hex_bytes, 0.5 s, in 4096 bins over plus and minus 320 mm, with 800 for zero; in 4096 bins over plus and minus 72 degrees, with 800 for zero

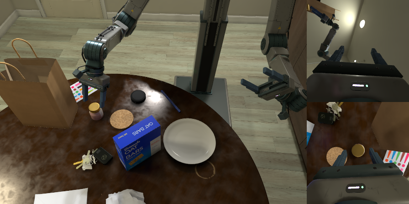R -263 731 600, -18 91 -38, -90 1 44, 70. L 324 578 565, -86 -50 9, 45 -84 -30, 85. Camera 820, -2 78 63, 100 3 0

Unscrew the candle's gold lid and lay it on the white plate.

7E880083B7FD80A7FD6D67FC8027FE8008018003A3
